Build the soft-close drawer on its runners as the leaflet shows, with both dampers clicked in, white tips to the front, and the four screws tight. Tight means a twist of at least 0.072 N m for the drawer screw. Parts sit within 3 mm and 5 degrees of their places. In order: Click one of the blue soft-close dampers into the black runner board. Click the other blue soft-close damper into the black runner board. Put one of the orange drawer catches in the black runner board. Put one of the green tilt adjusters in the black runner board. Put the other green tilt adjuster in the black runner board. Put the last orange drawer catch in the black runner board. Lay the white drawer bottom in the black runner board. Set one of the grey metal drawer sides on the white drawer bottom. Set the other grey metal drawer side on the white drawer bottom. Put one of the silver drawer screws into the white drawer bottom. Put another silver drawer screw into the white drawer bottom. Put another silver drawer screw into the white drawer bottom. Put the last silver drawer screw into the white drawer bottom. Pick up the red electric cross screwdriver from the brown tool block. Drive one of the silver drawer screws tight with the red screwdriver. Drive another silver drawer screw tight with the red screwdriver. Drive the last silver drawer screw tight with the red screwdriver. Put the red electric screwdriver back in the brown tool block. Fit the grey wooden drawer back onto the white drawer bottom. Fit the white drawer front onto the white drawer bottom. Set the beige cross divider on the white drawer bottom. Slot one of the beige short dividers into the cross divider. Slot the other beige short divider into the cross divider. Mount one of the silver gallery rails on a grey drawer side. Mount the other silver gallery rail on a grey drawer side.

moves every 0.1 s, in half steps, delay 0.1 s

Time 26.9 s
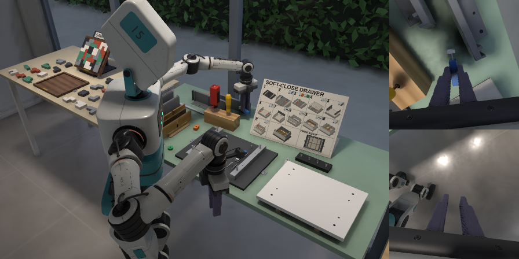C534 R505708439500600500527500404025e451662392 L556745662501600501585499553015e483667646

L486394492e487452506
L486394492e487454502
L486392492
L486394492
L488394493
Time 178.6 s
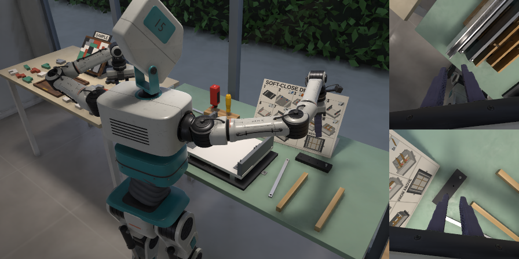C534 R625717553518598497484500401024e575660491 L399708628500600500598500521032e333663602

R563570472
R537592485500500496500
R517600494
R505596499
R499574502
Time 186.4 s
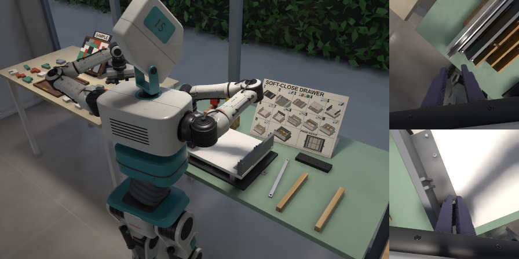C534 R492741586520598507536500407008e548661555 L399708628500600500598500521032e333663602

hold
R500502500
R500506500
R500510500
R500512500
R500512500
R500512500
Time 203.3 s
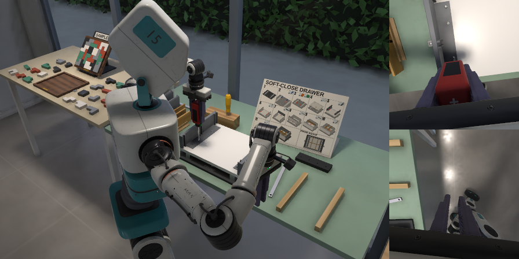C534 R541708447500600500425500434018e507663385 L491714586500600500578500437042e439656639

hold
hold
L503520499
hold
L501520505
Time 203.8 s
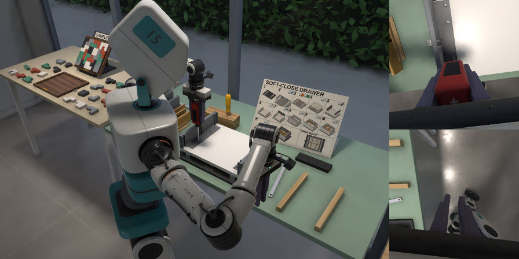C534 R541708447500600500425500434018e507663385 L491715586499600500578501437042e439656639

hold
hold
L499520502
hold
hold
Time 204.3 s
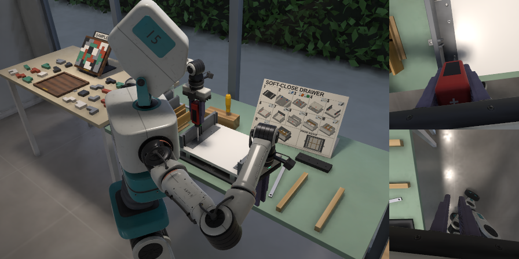C534 R541708447500600500425500434018e507663385 L491715586499600501578501437042e439656639

L503520499
hold
hold
hold
hold
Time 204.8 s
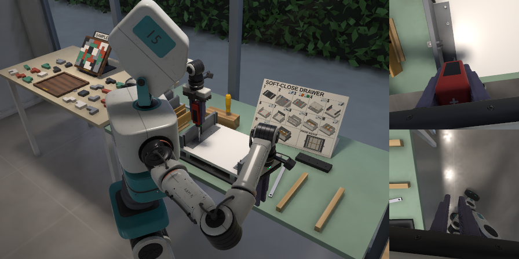C534 R541708447500600500425500434018e507663385 L492715586501600501578499437042e438656639

hold
hold
hold
L498520503
hold
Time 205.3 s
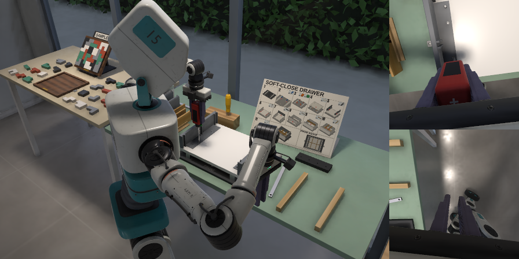C534 R541708447500600500425500434018e507663385 L491715586501600500578500437042e438656639

hold
hold
hold
hold
hold
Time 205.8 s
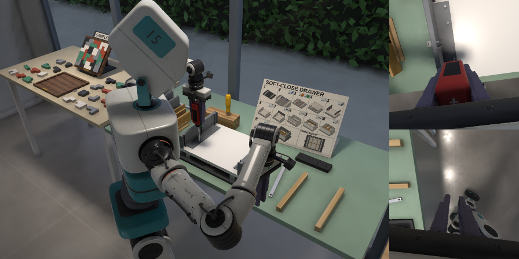C534 R541708447500600500425500434018e507663385 L491715586501600500578499437042e438656639

hold
hold
hold
hold
hold
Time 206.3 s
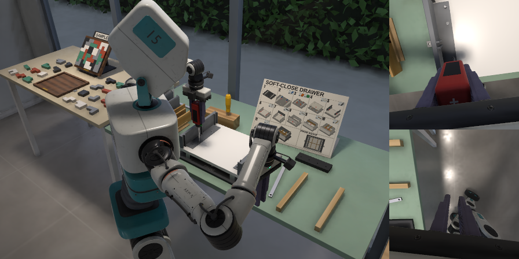C534 R541708447500600500425500434018e507663385 L491715586501600500578499437042e438656639

L498516503502498501500
L498512503502496501500
L499508502500494500500
L499504502500492500500
L499500502502494501500
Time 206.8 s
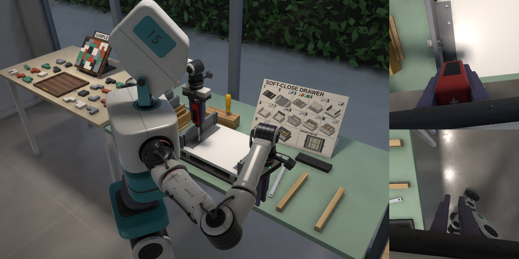C534 R541708447500600500425500434018e507663385 L491715586501600500580499440042e438656639

L499494502
L500488500
L500484500500504500500
L499484502499508502500
L499486502499508502500
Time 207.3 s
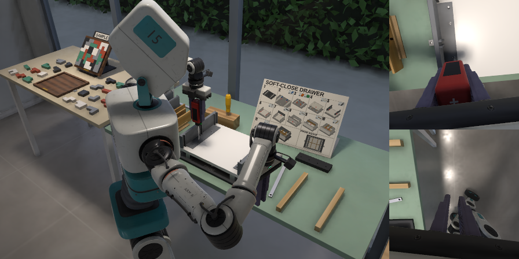C534 R541707448500600500425500434018e507663385 L491713586501600501580500440042e438655639

L500492500500506500500
hold
hold
L499506497
L498514496
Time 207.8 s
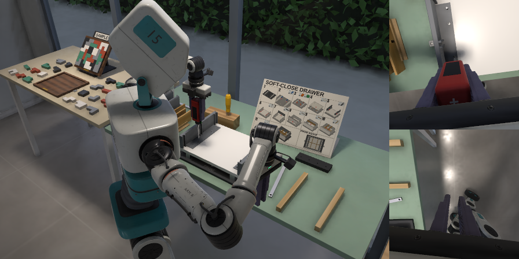C534 R541708448500600500425500434018e507663385 L491711586500600500578500437042e438655639

L498516496
L498514499
L500512500
L500512500
L500508500
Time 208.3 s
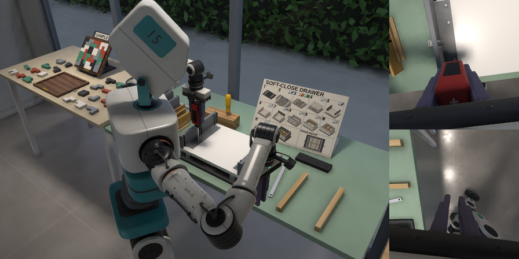C534 R541708448500600500425500434018e507663385 L491715586500600501578500437042e438657639

hold
L500508500
hold
L500508500
hold
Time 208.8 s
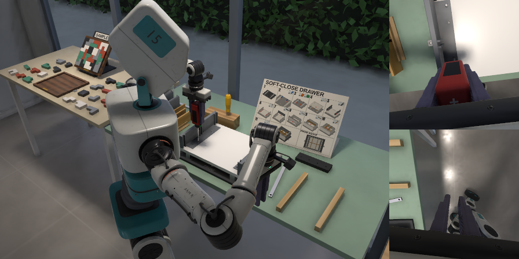C534 R541708447500600500425500434018e507663385 L491716586500600501578500437042e438657639

hold
hold
L500510500498502499500
hold
hold
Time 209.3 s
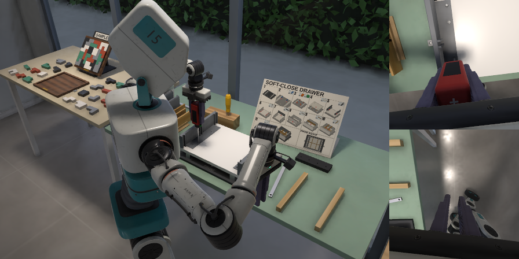C534 R541708447500600500425500434018e507663385 L491716586501600500579500438042e438657639

hold
hold
L501512498
hold
hold
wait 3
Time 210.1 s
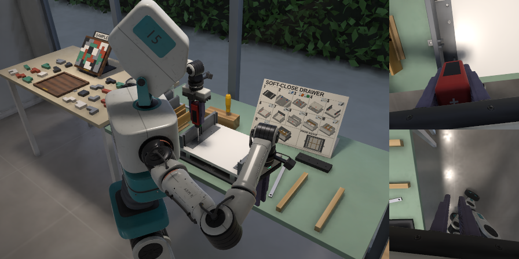C534 R541708447500600500425500434018e507663385 L491716586500600500579500438042e438657639

L500514500
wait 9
L501512498500500500500
L501508498500496500500
L500504500498494499500
L500500500498494499500
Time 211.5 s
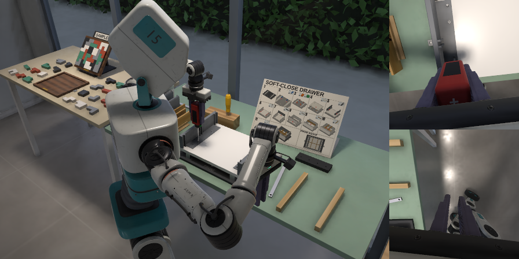C534 R541708447500600500425500434018e507663385 L491716586500600501579500439042e439657639

L500492500
L501480498500498500500
L509462493e510476494
L518450485
L543454463500502500500
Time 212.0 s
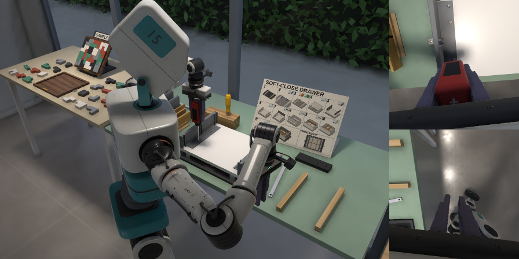C534 R541707448500600500425500434018e507663385 L491711585501600500581500442042e439655638

L569468443
L582486432500504500500
L584498429e595480445
L584502429498502499500e590484437
L586502430498502499500e583490435
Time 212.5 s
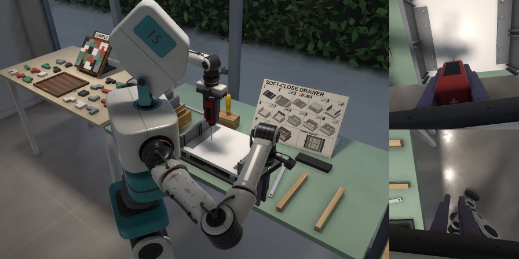C534 R541708448500600500425499434018e507663385 L509705571499600500580501440042e462647628

L587504428498504499500e578496430
L586508430499504497500e571498426
L581512434e563500425
L572518440499502497500
L552522459
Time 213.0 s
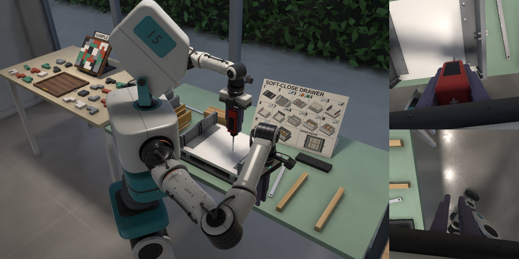C534 R541708448500600500425500434018e507663385 L532707551499600500578501438042e483646607

L529524478
L513516494
L503506499
hold
L500498500500502500500
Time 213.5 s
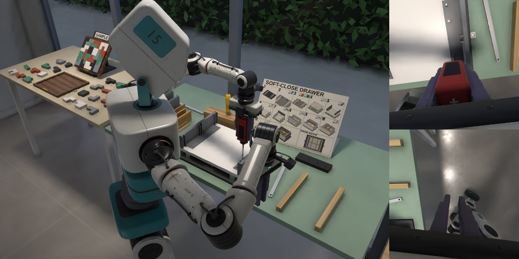C534 R541708448500600500425500434018e507663385 L540712545500600499578500437042e489649600

hold
L500498500500500500500
hold
L501504503
L503510506
L501514505
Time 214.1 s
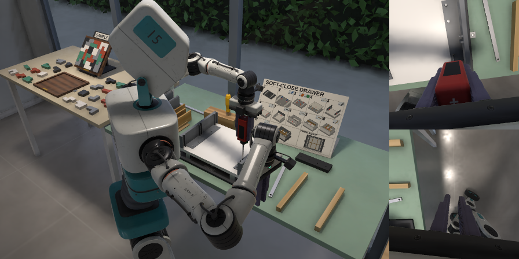C534 R541708448499600500425500434018e507663385 L540712545500600499578500437042e489649600

L501512503
L500512500
L498514499
hold
L500514500
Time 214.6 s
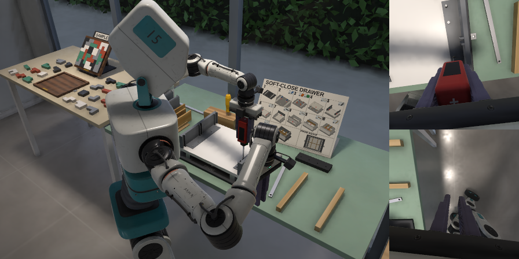C534 R541707448500600500425500434018e507663385 L540714546500600499578499437042e489651601

hold
L498516499
hold
L497516501499500502500
hold
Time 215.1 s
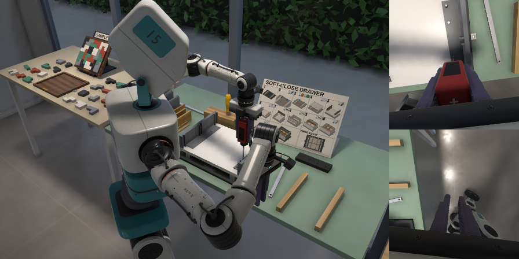C534 R541708448500600500425500434018e507663385 L540715546500600500578499437042e489651601

hold
L498516499
hold
hold
L498516499
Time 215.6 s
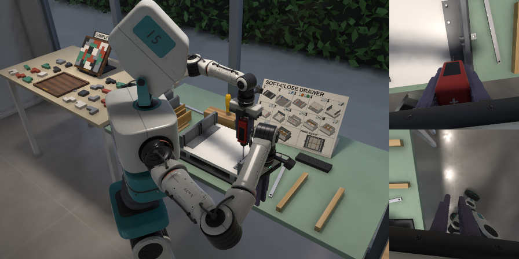C534 R541708447500600500425500434018e507663385 L541715546500600499578499437042e489651601

hold
hold
L498516499
hold
L498516499
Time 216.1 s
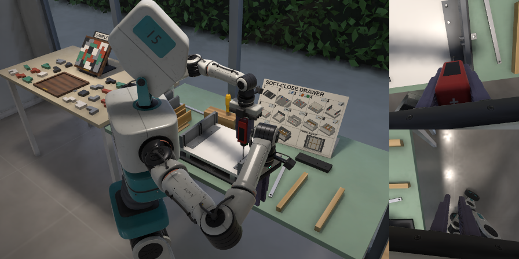C534 R541708448500600500425500434018e507663385 L541715546500600499578499437042e489651601

hold
L498516499
hold
L498516499
hold
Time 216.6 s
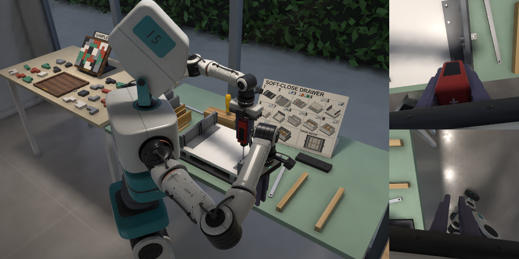C534 R541708448500600500425500434018e507663385 L541715546500600499578499437042e489651601

L498518499
hold
hold
hold
hold
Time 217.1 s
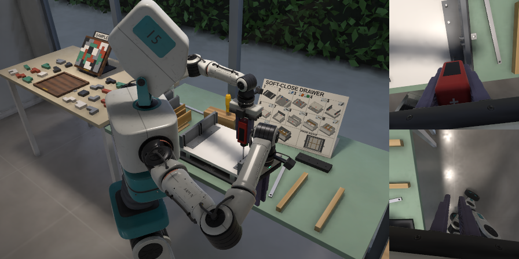C534 R541708448500600500425500434018e507663385 L541715546500600499578499437042e489651601

hold
hold
hold
hold
L498516499
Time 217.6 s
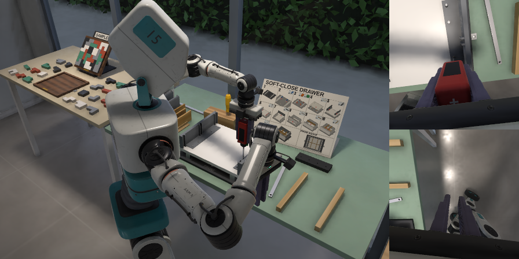C534 R541708448500600500425500434018e507663385 L541716546500600499578499438042e489652601

hold
hold
hold
hold
hold
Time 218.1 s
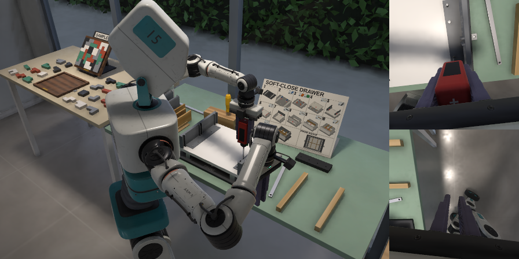C534 R541708448500600500425500434018e507663385 L541716546500600499579500439042e489652601

L497518501
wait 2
L498514499499502502500
L498510499501498503500
L498506499501496503500
L497500501499494502500
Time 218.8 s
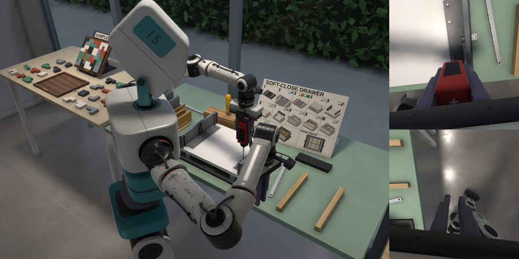C534 R541708448500600500425500434018e507663385 L541716546500600499580500440042e489652601

L497494501
L497482501
L502464504e497476494
L512454514
L536462542501502498500
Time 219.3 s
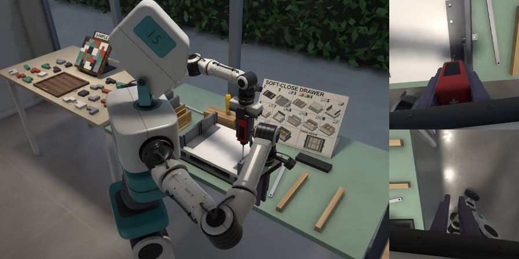C534 R541708448499600500425500434018e507663385 L541712546499600499581500442042e489649601

L555478567501506498500
L561498578500508500500
L556512570500506500500
L541520549503504499500
L523522528e502504497
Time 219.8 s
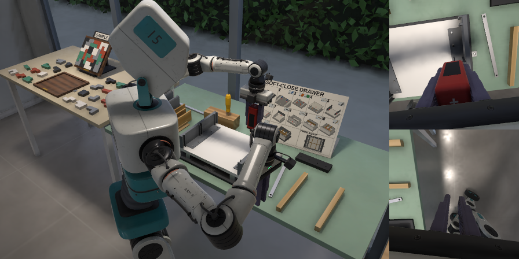C534 R541708448500600500425500434018e507663385 L554708563498600498578500438042e489650600

L510514511e500502500
Le500500500
hold
hold
L505506503498502499500
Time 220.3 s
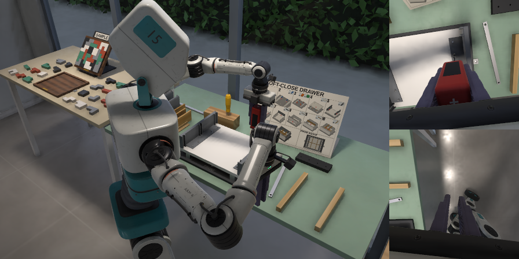C534 R541708448500600500425500434018e507663385 L557711567499600500578500437042e490651599

L509512505
L505514503
L500512500
L498512499
L500514500
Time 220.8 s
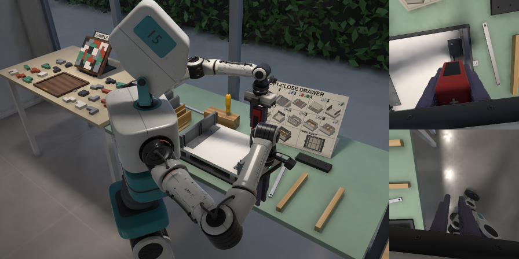C534 R541708448499600500425500434018e507663385 L558714567500600499577500437042e490653599

L501514498
L501516498
hold
hold
hold
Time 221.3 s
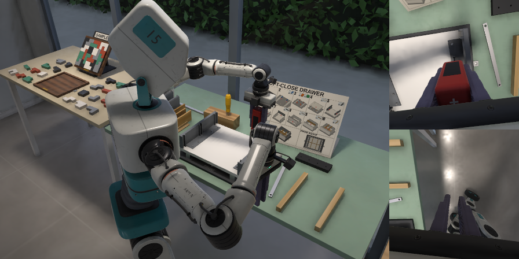C534 R541708448500600500425500434018e507663385 L558715567500600500577500437042e490653599

hold
L500516500
L500516500498500499500
hold
L501518498
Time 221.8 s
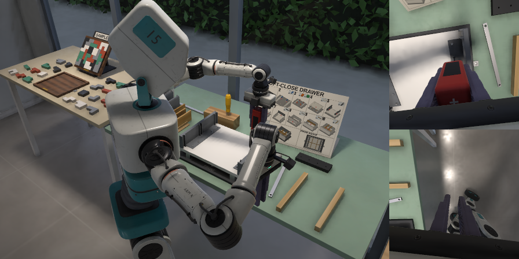C534 R541708447500600500425500434018e507663385 L558715567500600499578500437042e490654599

hold
hold
hold
hold
hold
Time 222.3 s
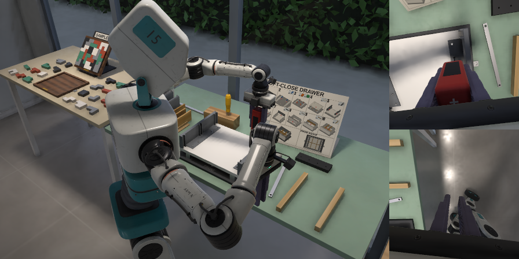C534 R541708448500600500425500434018e507663385 L558715567500600500578500437042e490654599

L501518498
hold
hold
hold
hold
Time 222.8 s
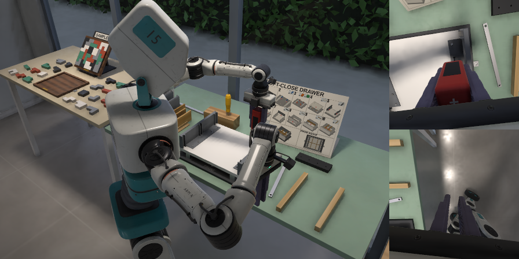C534 R541708448500600500425500434018e507663385 L558715567500600500578500437042e490654600

L501518498
hold
hold
hold
hold
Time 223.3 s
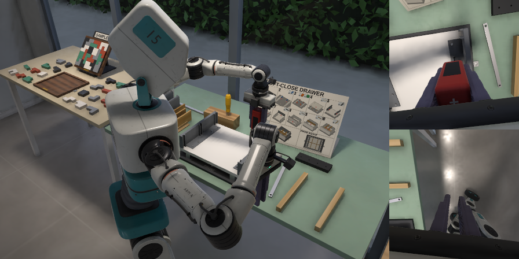C534 R541708448500600500425500434018e507663385 L558715567500600500578500437042e490654600

hold
hold
hold
hold
L503516499
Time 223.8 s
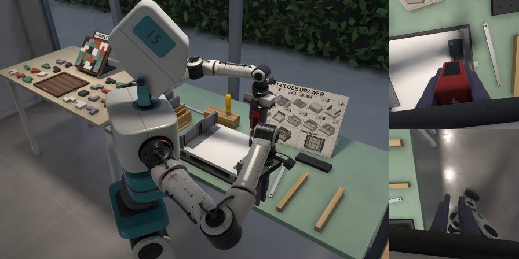C534 R541708447500600500425500434018e507663385 L558716567500600500578500437042e490654600

hold
hold
hold
hold
L501518498
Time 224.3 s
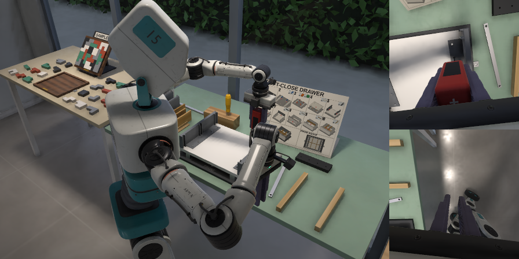C534 R541708447500600500425500434018e507663385 L558716567500600499578500438042e490654599

hold
hold
hold
L501520498
hold
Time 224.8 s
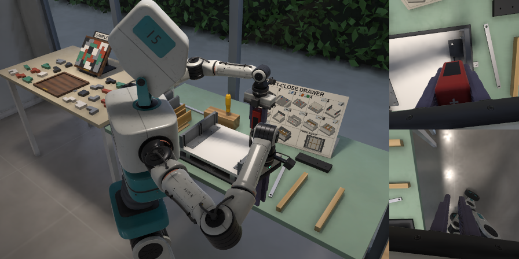C534 R541707447500600500425500434018e507663385 L558716567500600500579500439042e490654599

hold
L501516498498502499500
L501512498497500501500
L501508498497496501500
L501502498498494499500
L501496498498496499500
L501488498
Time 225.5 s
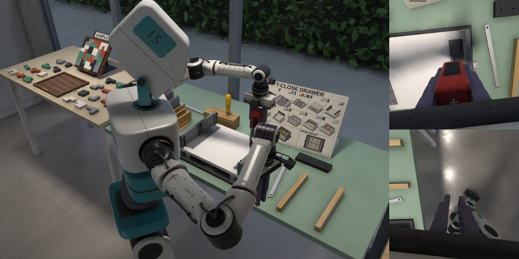C534 R541708448499600500425500434018e507663385 L558716567500600499581500441042e490654600

L498472499
L494460503
L474456520e482472522
L452456539e464472549
L434470554500502500500e447484571
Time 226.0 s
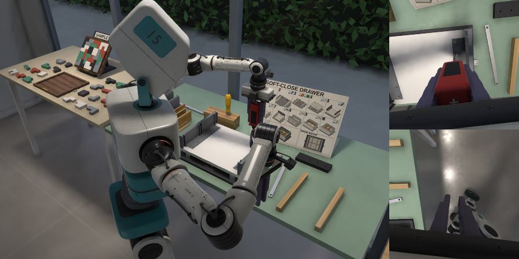C534 R542708447499600500425500434018e507663385 L554707570501600499581499441042e488650602

L422486561e439494576
L418498563501502503500e434502573
L420500562500504504500e427506568
L420502562e427508561
L418504563501502503500e423510556
